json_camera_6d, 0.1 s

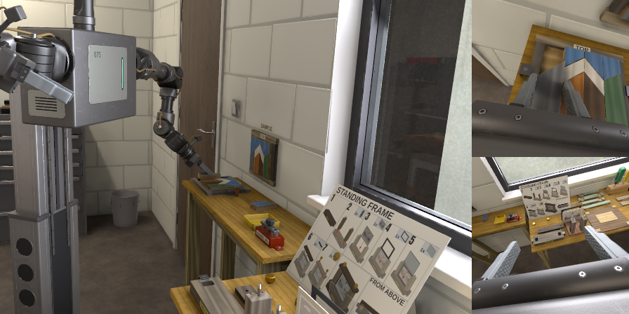R -316 -115 819, 81 48 34, 30 15 -94, 110. L -131 63 2040, 65 64 42, 38 21 -90, 44. Base. Camera 558, 5 -98 -21
{"right": {"position": [-0.316, -0.115, 0.819], "rotation": [0.501, -0.865, 0.020, 0.300, 0.152, -0.942], "gripper": 0.110}, "left": {"position": [-0.131, 0.063, 2.040], "rotation": [0.662, -0.742, 0.105, 0.379, 0.211, -0.901], "gripper": 0.044}, "base": [0.000, 0.000, 0.000]}

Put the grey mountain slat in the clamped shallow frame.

{"right": {"position": [-0.316, -0.115, 0.819], "rotation": [0.500, -0.866, 0.020, 0.300, 0.152, -0.942], "gripper": 0.110}, "left": {"position": [-0.132, 0.069, 2.039], "rotation": [0.662, -0.742, 0.105, 0.380, 0.211, -0.901], "gripper": 0.034}, "base": [0.000, 0.000, 0.000]}
